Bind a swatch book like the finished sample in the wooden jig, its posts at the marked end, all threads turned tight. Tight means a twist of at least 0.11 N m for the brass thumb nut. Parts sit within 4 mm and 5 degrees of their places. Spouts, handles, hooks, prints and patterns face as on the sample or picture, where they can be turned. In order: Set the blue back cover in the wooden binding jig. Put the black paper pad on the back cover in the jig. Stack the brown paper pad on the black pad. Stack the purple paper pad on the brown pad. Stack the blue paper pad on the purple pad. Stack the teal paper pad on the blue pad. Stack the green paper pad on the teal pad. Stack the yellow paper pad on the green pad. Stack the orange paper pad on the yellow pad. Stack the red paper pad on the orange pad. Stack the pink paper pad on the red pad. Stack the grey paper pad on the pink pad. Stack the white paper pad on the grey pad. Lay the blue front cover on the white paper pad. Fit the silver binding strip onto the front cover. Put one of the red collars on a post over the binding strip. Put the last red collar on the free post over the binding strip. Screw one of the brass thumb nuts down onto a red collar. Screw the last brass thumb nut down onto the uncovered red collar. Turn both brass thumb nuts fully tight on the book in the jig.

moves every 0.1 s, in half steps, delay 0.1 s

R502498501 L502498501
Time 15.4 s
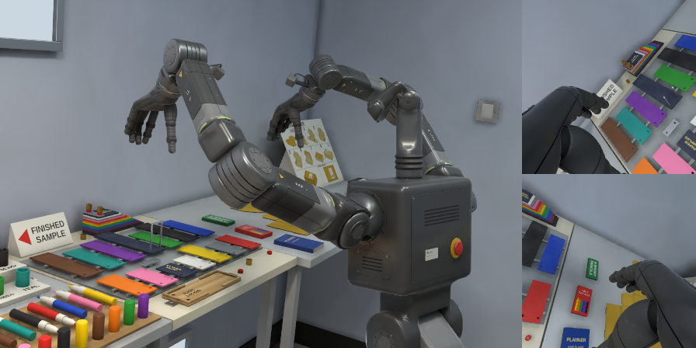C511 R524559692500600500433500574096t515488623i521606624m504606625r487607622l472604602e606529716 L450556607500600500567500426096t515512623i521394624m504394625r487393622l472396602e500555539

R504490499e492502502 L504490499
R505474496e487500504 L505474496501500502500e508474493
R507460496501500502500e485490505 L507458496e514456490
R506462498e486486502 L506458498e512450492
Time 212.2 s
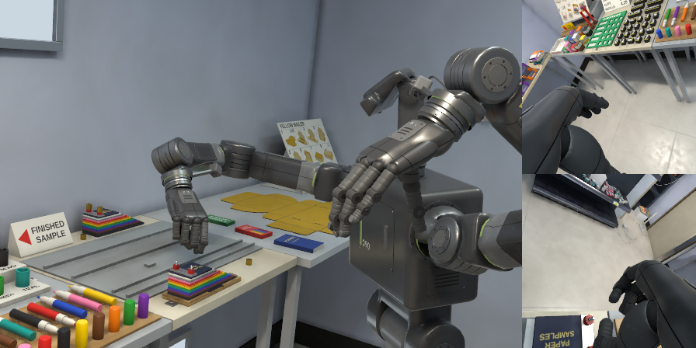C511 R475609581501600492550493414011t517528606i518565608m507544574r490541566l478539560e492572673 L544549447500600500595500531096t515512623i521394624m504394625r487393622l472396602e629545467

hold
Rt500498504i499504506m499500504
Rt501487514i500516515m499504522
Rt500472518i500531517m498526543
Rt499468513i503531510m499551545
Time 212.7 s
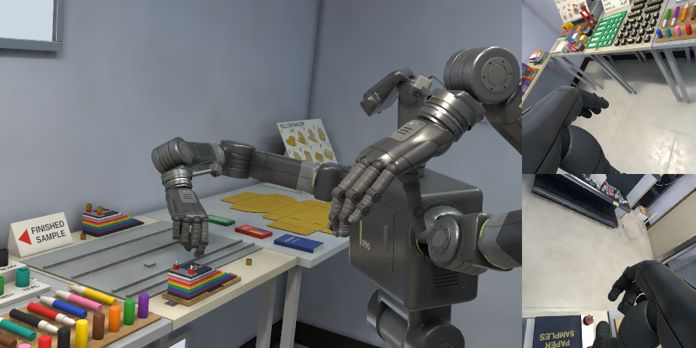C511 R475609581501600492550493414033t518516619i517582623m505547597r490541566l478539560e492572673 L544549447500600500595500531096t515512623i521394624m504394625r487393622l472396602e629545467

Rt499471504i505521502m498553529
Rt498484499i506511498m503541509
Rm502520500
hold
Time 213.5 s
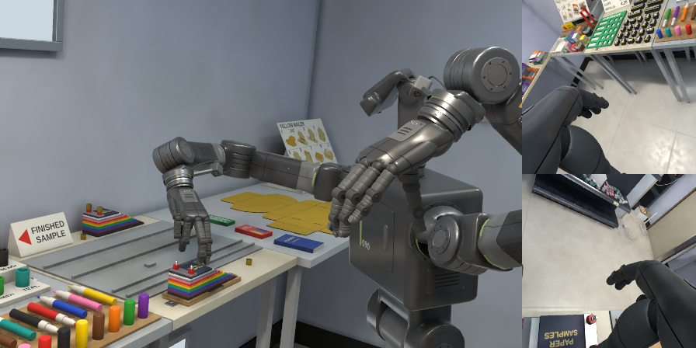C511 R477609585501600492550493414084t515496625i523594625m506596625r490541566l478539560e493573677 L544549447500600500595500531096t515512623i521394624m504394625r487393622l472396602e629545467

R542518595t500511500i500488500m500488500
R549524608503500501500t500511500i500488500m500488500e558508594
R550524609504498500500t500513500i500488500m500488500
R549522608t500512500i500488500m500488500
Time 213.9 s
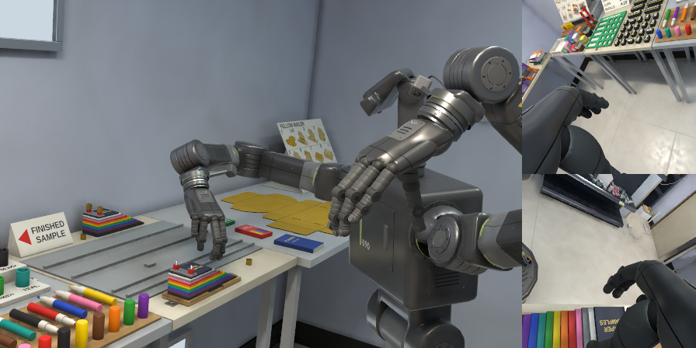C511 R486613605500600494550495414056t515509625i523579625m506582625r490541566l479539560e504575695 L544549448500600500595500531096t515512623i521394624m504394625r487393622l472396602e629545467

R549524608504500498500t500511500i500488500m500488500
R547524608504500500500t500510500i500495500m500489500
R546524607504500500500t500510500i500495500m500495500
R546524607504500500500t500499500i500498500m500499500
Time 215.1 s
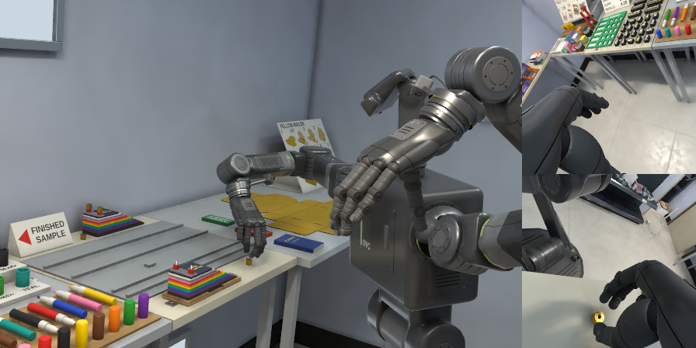C511 R508628654500600500551500414025t515527624i523567625m506567625r490540566l479539559e549578724 L544549448500600500595500531096t515512623i521394624m504394625r487393622l472396602e629545467

hold
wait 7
R497500499
R496500497
hold
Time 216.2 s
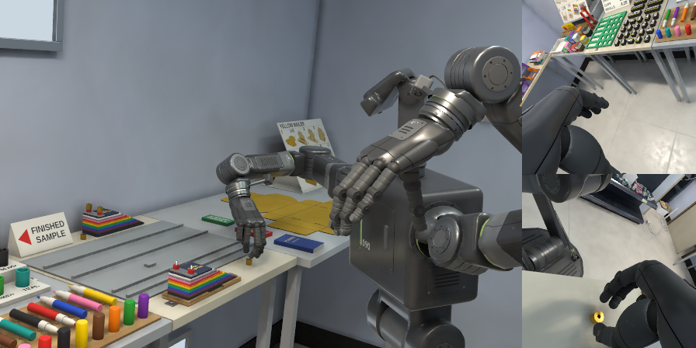C511 R507628654500600500551500414026t515527624i523567625m506568625r490540566l479539559e548578724 L544549448500600500595500531096t515512623i521394624m504394625r487393622l472396602e629545467

hold
hold
R498512501
R498522501
R498526501
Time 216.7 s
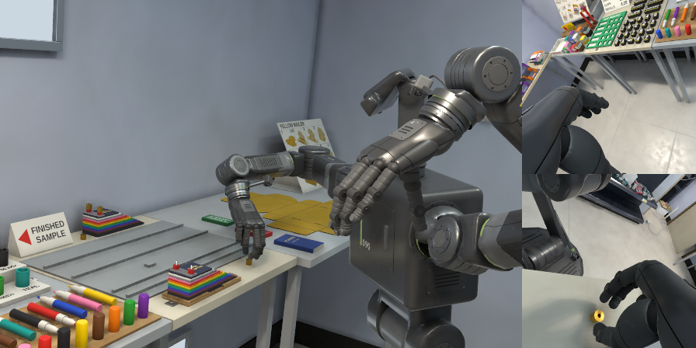C511 R507630654500600500551500414026t515527624i523567625m506568625r490540566l479539559e548578724 L544549448500600500595500531096t515512623i521394624m504394625r487393622l472396602e629545467

R498522501
R500514500
hold
hold
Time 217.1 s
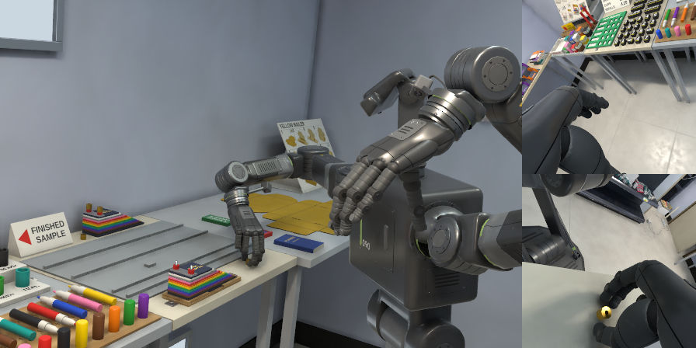C511 R507633654500600500551500414026t515527624i523567625m506568625r490540566l479539559e548578723 L544549448500600500595500531096t515512623i521394624m504394625r487393622l472396602e629545467

Rt500503500i500498500m500498500
Rt500505500i500495500m500496500
Rt500505500m500496500
Rt500504500i500495500m500495500
Rt500504500i500495500m500495500
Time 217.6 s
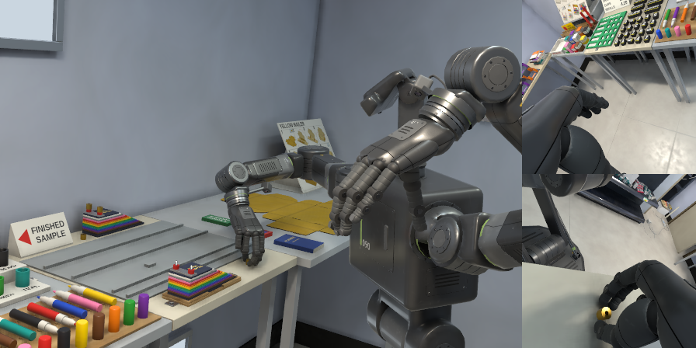C511 R507633654500600500551500414017t515531624i523563625m506564625r490540566l479539559e548578724 L544549448500600500595500531096t515512623i521394624m504394625r487393622l472396602e629545467

Rt500504500
Rt500502499i500499499m500499499r500500499
Rt500507498i500497499m500497499r500500498l500500499
Rt501511496i499495498m500495498r500500497l500500497
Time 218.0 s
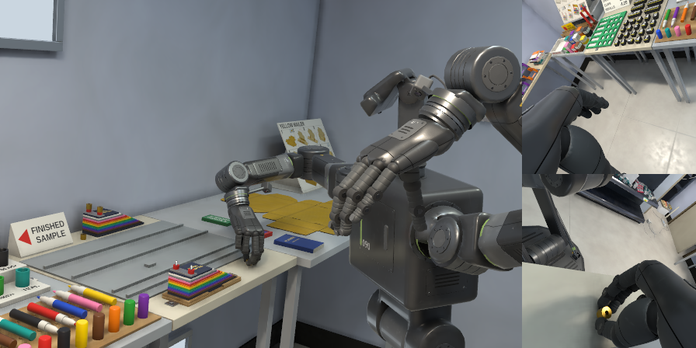C511 R507633654500600500551500414011t515534624i524560625m506560625r490540566l479539559e548578724 L544549448500600500595500531096t515512623i521394624m504394625r487393622l472396602e629545467

Rt501511496i499494498r500500497
Rt501510497m500495498r500500497
Rr500500497l501501498
R498496501r500500497l501501498
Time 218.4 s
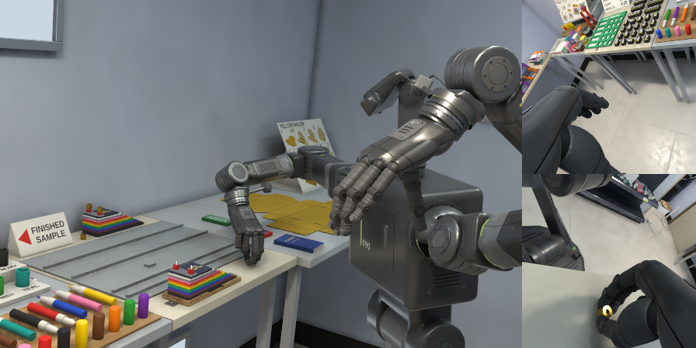C511 R507633654500600500551500414007t516537623i523559625m506559625r490540562l479539556e548578724 L544549448500600500595500531096t515512623i521394624m504394625r487393622l472396602e629545467

R497476499r500500497l501501498
R496452496500496500500r500500497l500500498
R488428479500488500500
R475414459500480500500t500509497r500501498l500500498
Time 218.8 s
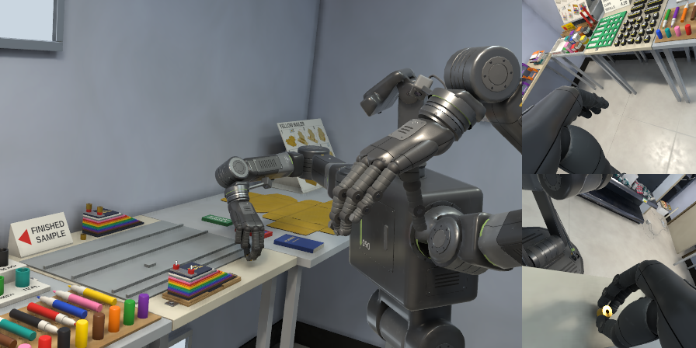C511 R507627653500600500552500415007t516537623i523559625m506559625r491540559l479540554e546578723 L544549448500600500595500531096t515512623i521394624m504394625r487393622l472396602e629545467

R459422435500474500500
R448440417502470499500
R442454406501468497500i499495499r499501499l500501499e370484426
R441460404500466500500e375480410
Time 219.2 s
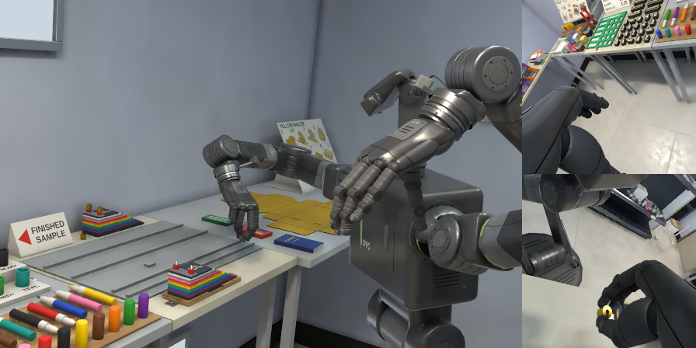C511 R498613640500600500567500426007t515537623i523559625m506559625r491541558l479540552e522576712 L544549448500600500595500531096t515512623i521394624m504394625r487393622l472396602e629545467

R443468403500466500500e386480400
R441476400500464500500r500501499l500501499e398480392
R439488399500464500500
R439496399498466501500
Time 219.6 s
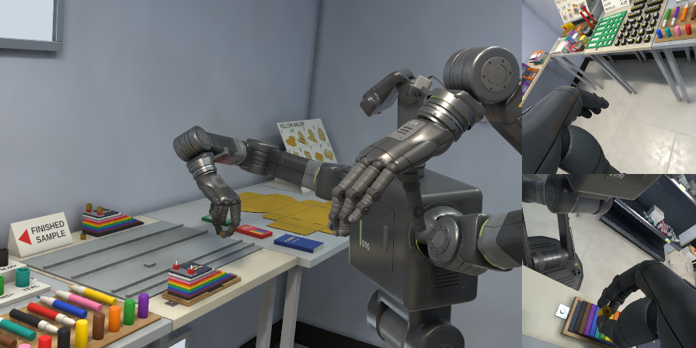C511 R486607620501600500583499445007t515537623i523559625m506559625r490542557l478542551e501572690 L544549448500600500595500531096t515512623i521394624m504394625r487393622l472396602e629545467

R441502400498468501500
R441500400499470503500
R441502400501472502500e455488359
R444504405501476502500e470488363
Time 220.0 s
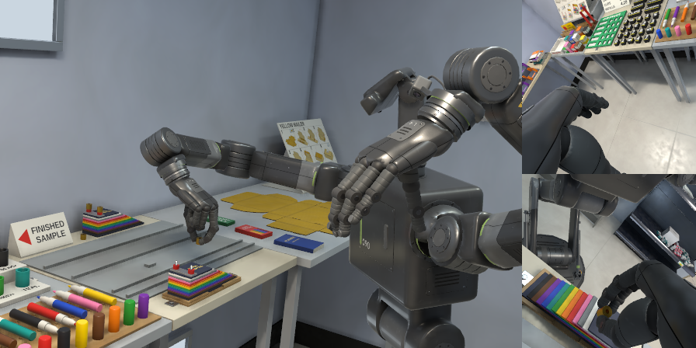C511 R474607599501600500593499464007t515537623i523559625m506559625r490542556l478542551e489571663 L544549447500600500595500531096t515512623i521394624m504394625r487393622l472396602e629545467

R458508429499484503500e484494396
R474512457499490503500
R488510484
hold
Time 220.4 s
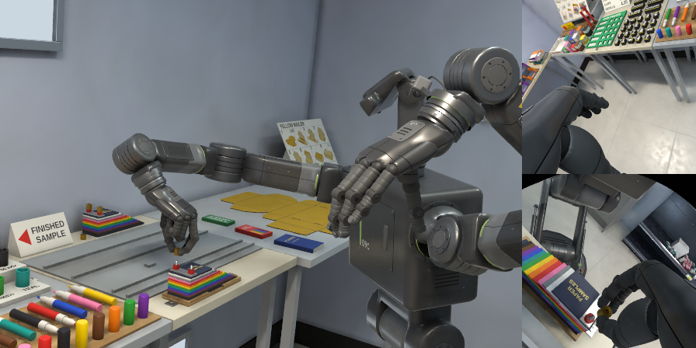C511 R466609585501600501597499475007t515537623i523559625m506559625r490542556l478542551e487571647 L544549447500600500595500531096t515512623i521394624m504394625r487393622l472396602e629545467

R499498503498500501500
hold
hold
R501502506499500498500
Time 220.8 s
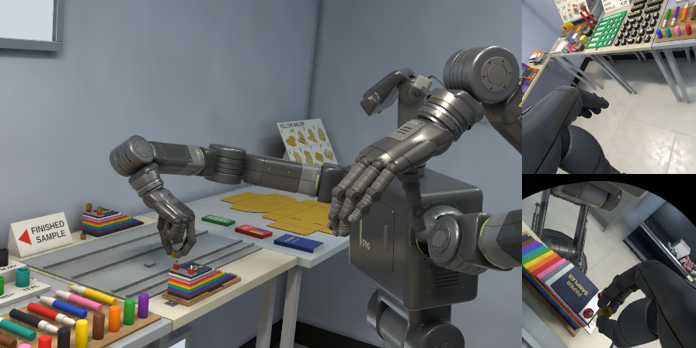C511 R466610585500600500597500475007t515537623i523559625m506559625r490542556l478542551e487571647 L544549447500600500595500531096t515512623i521394624m504394625r487393622l472396602e629545467

R503506510500500496500
R503508514499500494500
R504506513499500494500
R503506510500500496500
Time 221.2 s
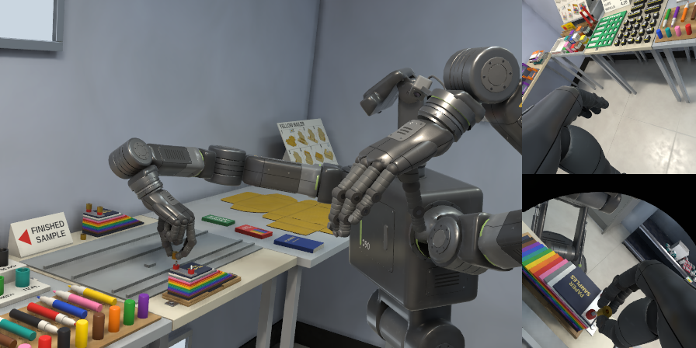C511 R466611587503600500597497475007t515537623i523559625m506559625r490542556l478542551e487573648 L544549447500600500595500531096t515512623i521394624m504394625r487393622l472396602e629545467

R502506504
R501506502
R501506502
R502508504
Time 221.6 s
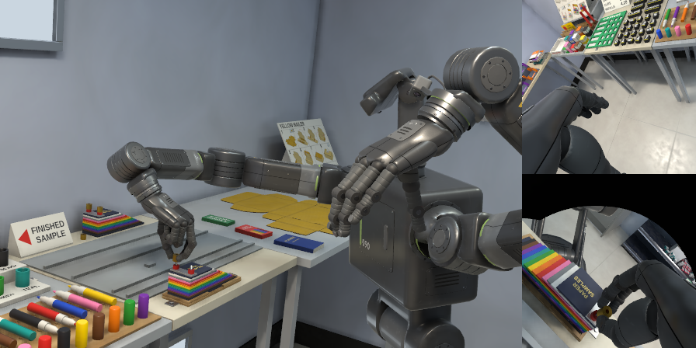C511 R466613587505600500597495475007t515537623i523559625m506559625r490542556l478542551e487574648 L544549447500600500595500531096t515512623i521394624m504394625r487393622l472396602e629545467

R502508504
R501504502
R501500502
hold
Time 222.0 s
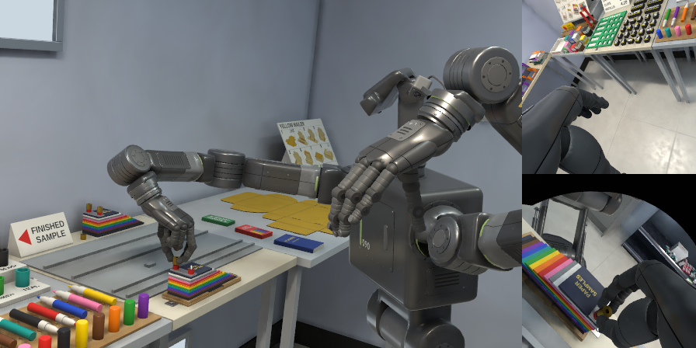C511 R466614587505600500597495475007t515537623i524559625m506559625r490542556l478542551e487574648 L544549447500600500595500531096t515512623i521394624m504394625r487393622l472396602e629545467

hold
R501500502500514504500t500508498m499495498r500501499
R504500503500528509500
R502500504500550509500e503496556
R502500504502568504500
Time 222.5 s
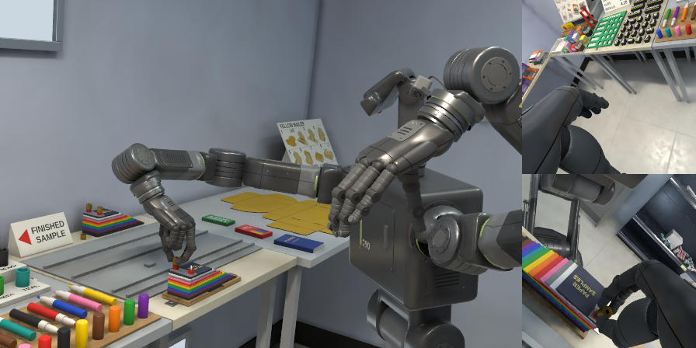C511 R467614587500600500591500458007t515536624i523558625m506559624r490543555l478542551e487574655 L544549447500600500595500531096t515512623i521394624m504394625r487393622l472396602e629545467

R502500504500588500500
R502500504498600501500e525494597
R500500504498608501500
R502500504500608500500t500508497
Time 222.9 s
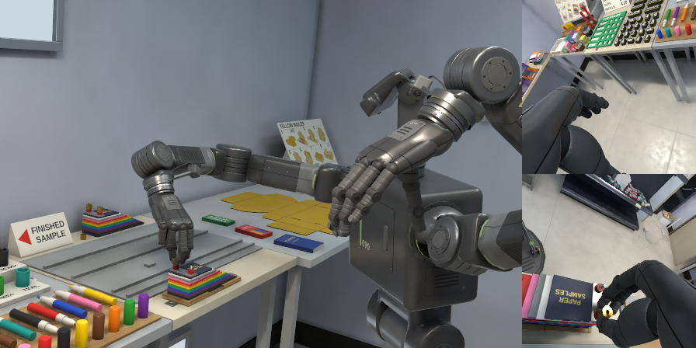C511 R467614587500600501546501411007t515536624i523558625m506559624r490543555l478542551e492573673 L544549448500600500595500531096t515512623i521394624m504394625r487393622l472396602e629545467

R502500504500604500500e533476571
R501500502498600501500e533460557
R501500502498594501500t501507498
R502500504498588501500e520456522
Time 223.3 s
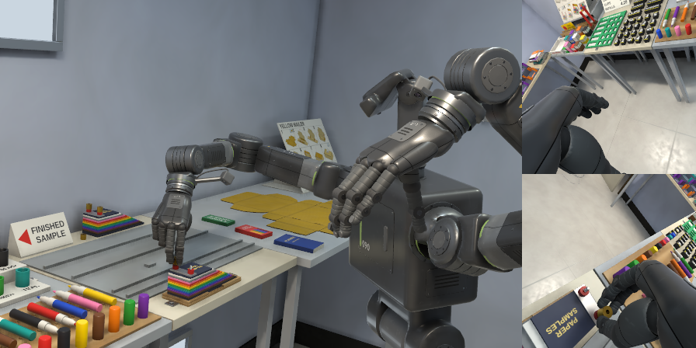C511 R467614587500600500477500403007t515536624i523558625m506559624r490543555l478542551e498566684 L544549447500600500595500531096t515512623i521394624m504394625r487393622l472396602e629545467

R502500504500584500500
R501500502500586500500e503456487
R501500502500588500500
R501500502500594500500e485464452
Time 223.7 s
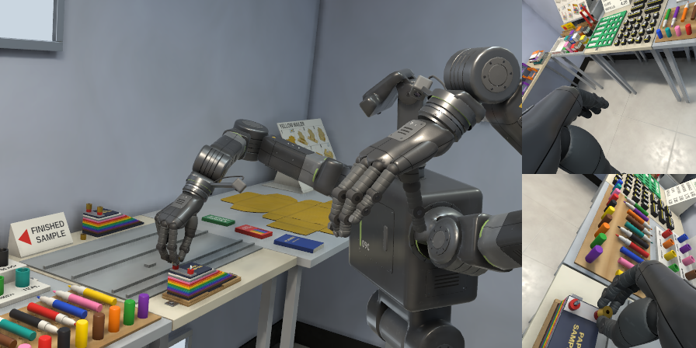C511 R467614587500600500427500432007t515536624i523558625m506559624r490543555l478542551e499558682 L544549447500600500595500531096t515512623i521394624m504394625r487393622l472396602e629545467

R501500502500602500500
R501500502500608500500e476460411
R500500500500610500500
R500500500500610500500
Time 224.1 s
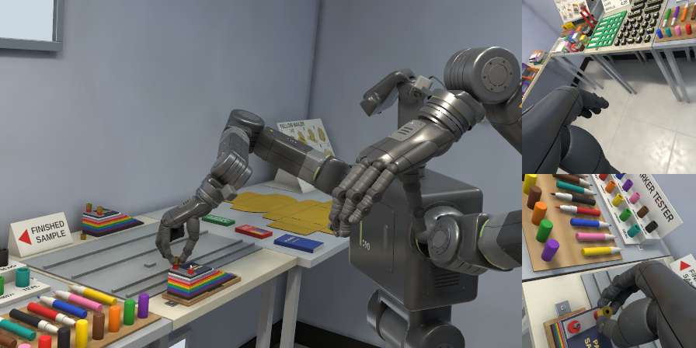C511 R467614587500600500400500498007t515536624i523558625m506558624r490543555l478542551e494551667 L544549447500600500595500531096t515512623i521394624m504394625r487393622l472396602e629545467

R500500500500610500500e483486393
R501500502500610500500e492484393
R501500502502610499500e506466394
R501500502502602499500e517456400
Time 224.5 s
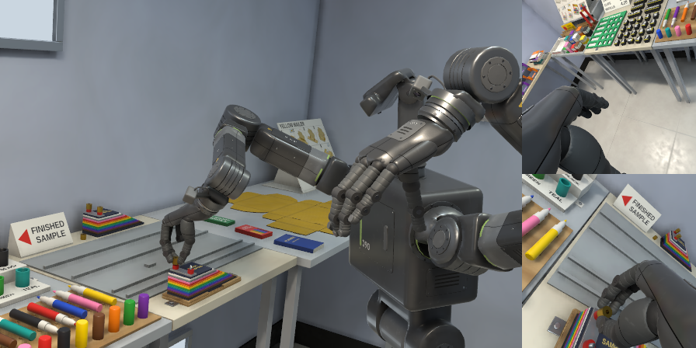C511 R467614587500600500427500568007t515536624i523558625m506558624r490543555l478542551e492547646 L544549447500600500595500531096t515512623i521394624m504394625r487393622l472396602e629545467

R501498502500588500500e519464421
R501500502500570500500
R501500502500550500500m500497499
R501500502500528500500t500504499i500498499m500499499
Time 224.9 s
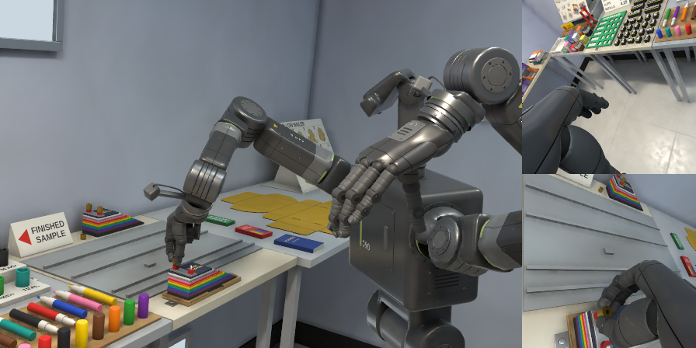C511 R467614587500600501469499595007t515536624i523558625m506558624r490543555l478542551e494544634 L544549447500600500595500531096t515512623i521394624m504394625r487393622l472396602e629545467

R503500501500512500500t501500500i500501500m500501500
Rt500499500
Rt500498500i500502500m500501500
Rt500498500i500502500m500502500
R502498504t500498500
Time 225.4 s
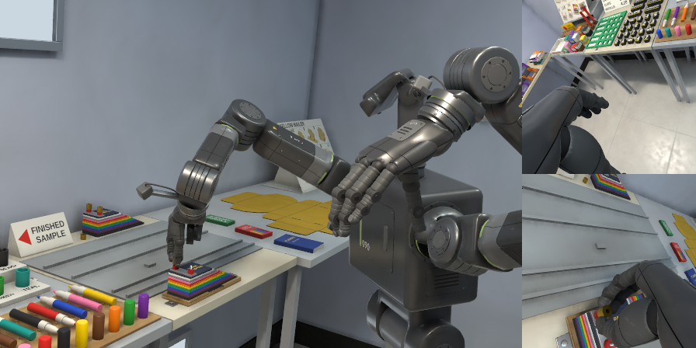C511 R467614586500600501475499597011t515534624i524561625m506560624r490543555l478542551e494545633 L544549447500600500595500531096t515512623i521394624m504394625r487393622l472396602e629545467

hold
Ri499500500m500499500
Rm500499500
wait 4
R502498504i501499500
R503498505
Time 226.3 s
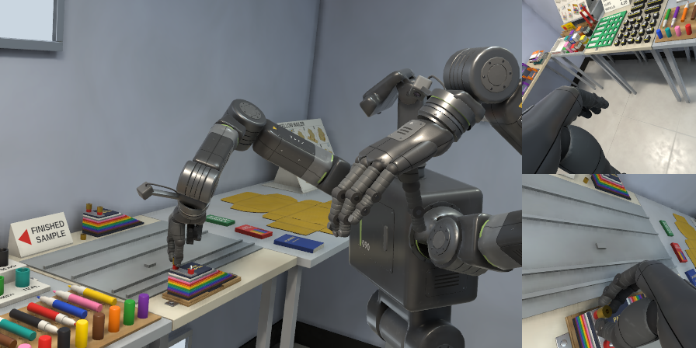C511 R467614587500600501474499597013t515533624i523562625m506561624r490543555l478542551e494544633 L544549447500600500595500531096t515512623i521394624m504394625r487393622l472396602e629545467

hold
hold
hold
R501496502498486501500i499500500
R500494504498470501500
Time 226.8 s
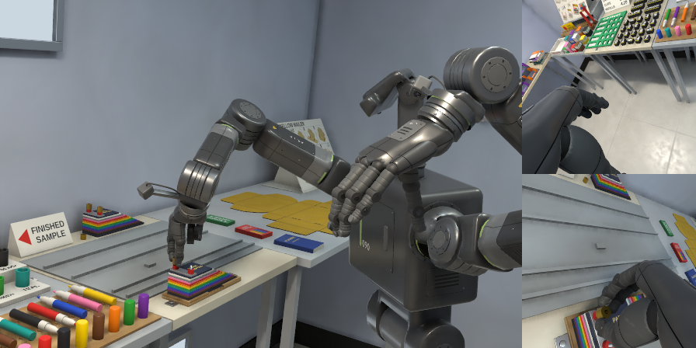C511 R467614587500600501474499597013t515533624i524561625m506561624r490543555l478542551e494544634 L544549447500600500595500531096t515512623i521394624m504394625r487393622l472396602e629545467

R501494506500448500500
R502498504500430500500t500499500i500501500m500501500r500499502l500499501e504484540
R502498504500410500500
R502498504500396500500e509484576
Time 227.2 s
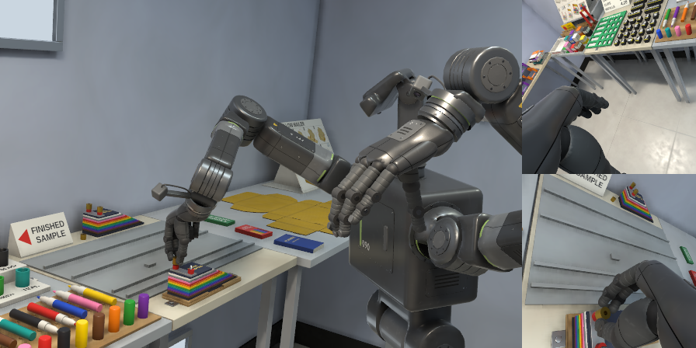C511 R467614587500600500438500578014t515532624i523561625m506561624r490542556l478542551e495541643 L544549447500600500595500531096t515512623i521394624m504394625r487393622l472396602e629545467

R502498504500388500500r500500502l500500501
R502498504500386500500r500500503l501499504e511504604
R502498504499384498500t500499500r500500504l500499503
R502498504499386498500i500501500m501501501r500500504e516530610
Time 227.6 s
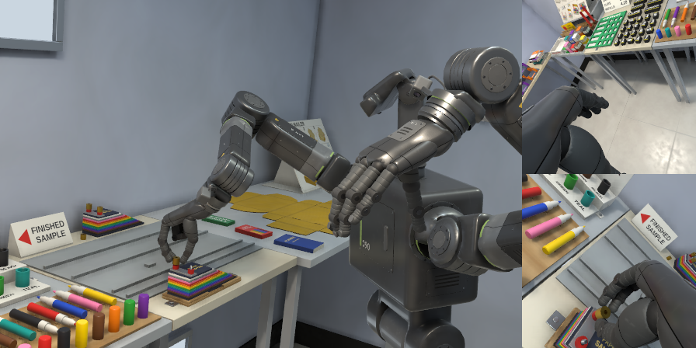C511 R467614587500600501401500512015t515532624i523562625m506562624r490542559l478541554e497542663 L544549447500600500595500531096t515512623i521394624m504394625r487393622l472396602e629545467

R501500502498392501500r499500503l501498503
R499498503498398501500l501499504e518536582
R499498503497406499500r500500502l501499503
R499498503497414499500
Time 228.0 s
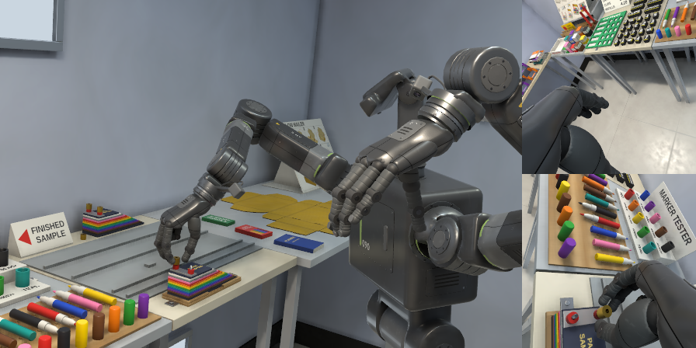C511 R468614588500600501419500441017t515531624i523563625m507563625r490542563l479539558e501549680 L544549448500600500595500531096t515512623i521394624m504394625r487393622l472396602e629545467

R499500503497418499500l500500501
R497498504500418500500r500499501
R497498504500420500500
R499498503498418501500
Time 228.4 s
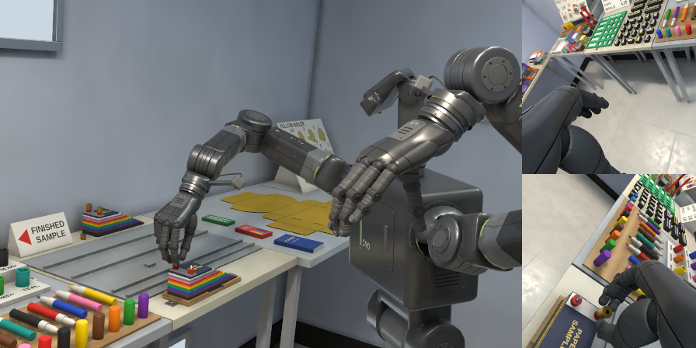C511 R467614588500600500464500407017t515531624i523563625m507563625r490541565l479539559e500557684 L544549447500600500595500531096t515512623i521394624m504394625r487393622l472396602e629545467

R499500503500410500500r500499501
R501500502500402500500
R500500500500396500500e463534434
R500498500498390501500
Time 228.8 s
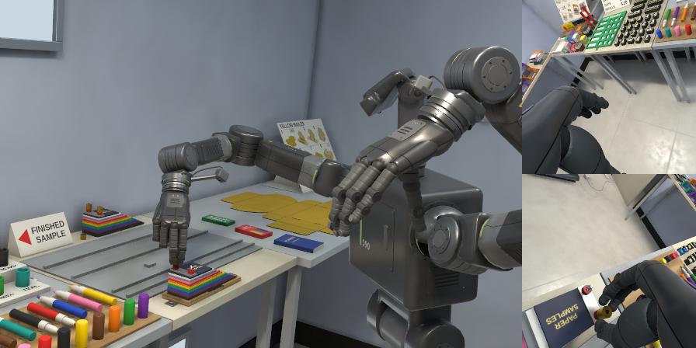C511 R467614588500600500525500403017t515531624i523563625m507563625r490540566l479539559e494566676 L544549448500600500595500531096t515512623i521394624m504394625r487393622l472396602e629546467

R500498500498386501500e465514401
R501498502500384500500
R501498502500384500500
R503500501500384500500i500499500m500498500l500500501e484502385
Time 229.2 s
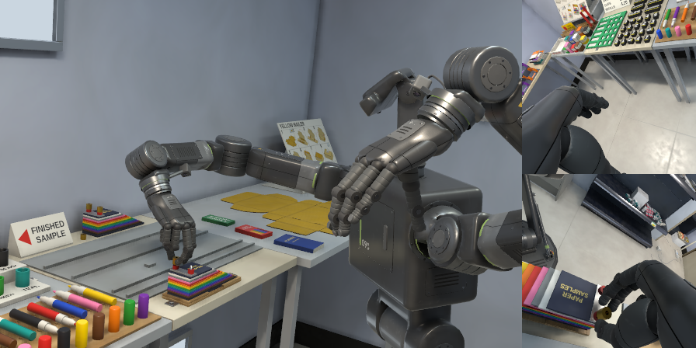C511 R467614588500600499587499450017t515531624i523563625m507563625r490540566l479539559e488570655 L544549447500600500595500531096t515512623i521394624m504394625r487393622l472396602e629545467

R501498502501394502500t500504500i500495500m500495500e493490401
R501498502504408503500m500495500e502474419
R500496504504428503500t500499500i500495500m500494500e508460440
R500498504501450502500i500495500m500494500e510454457
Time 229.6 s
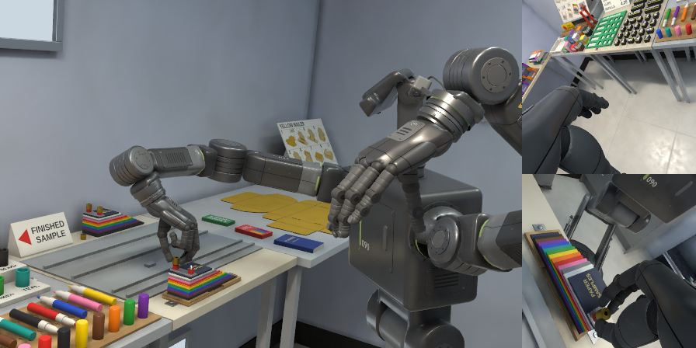C511 R467614587501600500599499517011t515532624i523559625m507558626r490540566l478539560e487566639 L544549447500600500595500531096t515512623i521394624m504394625r487393622l472396602e629546467

R500496504501480502500i500495500m500499500
R500498504501510502500t500501500i500499500m500498499
R499500503501540502500t500506499i499498499m499497498l501500499e500496522
R499500503500564500500t501509498i499497498m499495498r500500497l501500497
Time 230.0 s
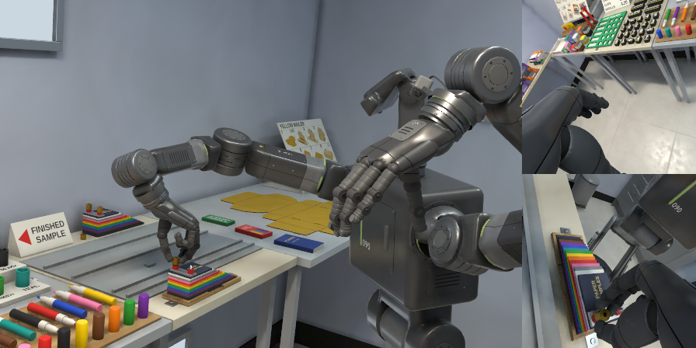C511 R467614587500600500597499525010t515531624i524556626m507556626r490540566l478539560e488562639 L544549447500600500595500531096t515512623i521394624m504394625r487393622l472396602e629545467

R500498504500584500500t501509498i499496498
R500498504500602500500i499495498m500494497r500500497e503496588
R500498504500610500500t501509497i499495498m500494497r500500497l501500497
R503498505500614500500e520482608
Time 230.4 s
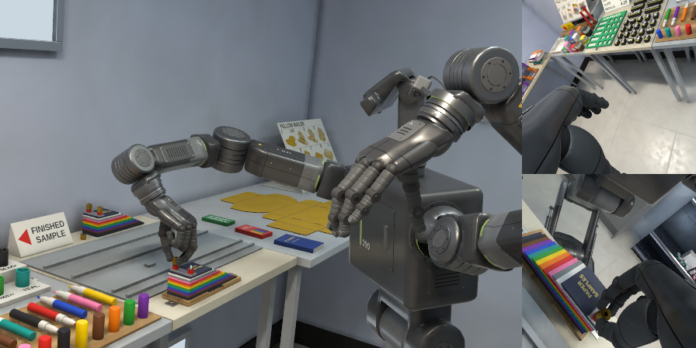C511 R467614587500600501594500466008t515533624i523556625m506555626r490540563l479539557e489561655 L544549447500600500595500531096t515512623i521394624m504394625r487393622l472396602e629545467

R503498505498614501500r500500497
R503498505498612501500r500500497l500500498e538468599 Le500498500
R501498506498612501500m500493497l500500498
R503498505500614500500e548440566
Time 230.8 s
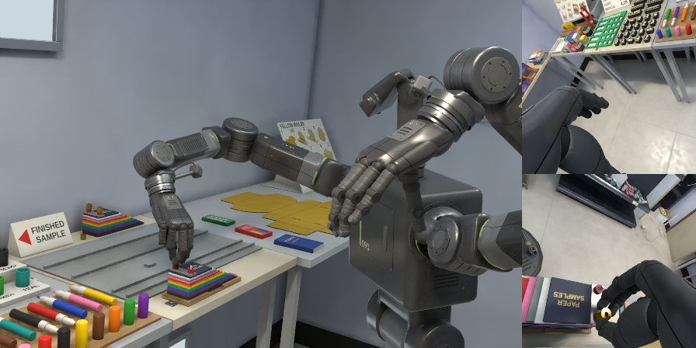C511 R467614587500600500542500409007t514534623i523556625m506556626r490540559l479539554e496555674 L544549447500600500595500531096t515512623i521394624m504394625r487393622l472396602e629545467

R503498505500604500500r500501498l500501498
R504498504498594501500
R504498504499584503500e546396475
R504498504500570500500r499501499l500501499
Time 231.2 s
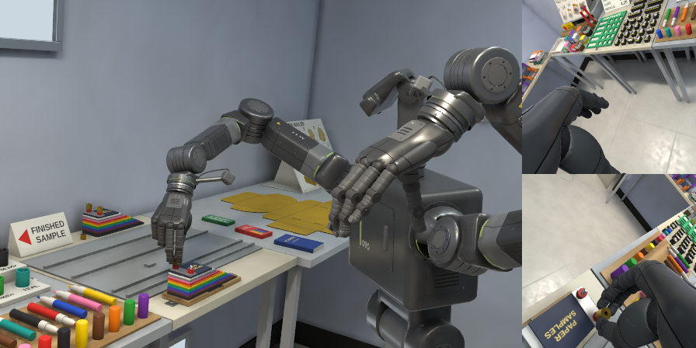C511 R467614587500600499474500404007t515534623i524556625m507556626r491540557l479540552e504539677 L544549447500600500595500531096t515512623i521394624m504394625r487393622l472396602e629545467

R505498506500558500500e537414448
R504500507500552500500e524448463
R503498505503550501500t501508498r500502499l500501500e514468471
R503500505503554501500e505482475
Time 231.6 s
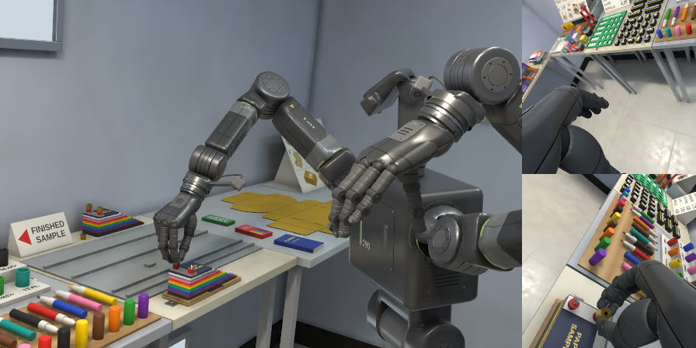C511 R467614587500600499438499422007t515534623i524557625m507556626r490541556l478541551e510527669 L544549447500600500595500531096t515512623i521394624m504394625r487393622l472396602e629545467

R504498504501562502500e496498482
R504498504501570502500e481516485
R504498503500580500500e467530478
R502500504500596500500e455542462
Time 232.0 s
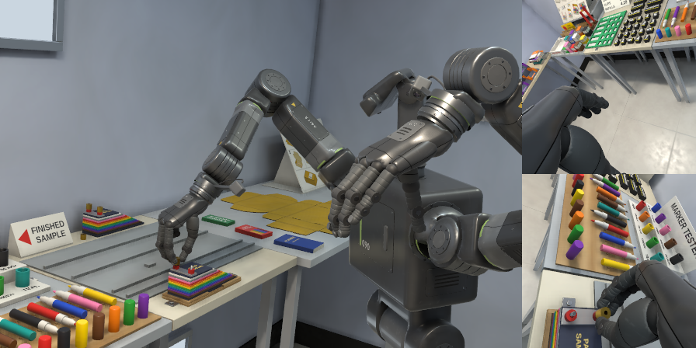C511 R467614587500600500410500456007t516534623i524557625m507556626r490543556l478542551e506529666 L544549447500600500595500531096t515512623i521394624m504394625r487393622l472396602e629545468

R502498504501606502500e450548440
R504498503503612501500
R504498503502612499500
R503498501500612500500
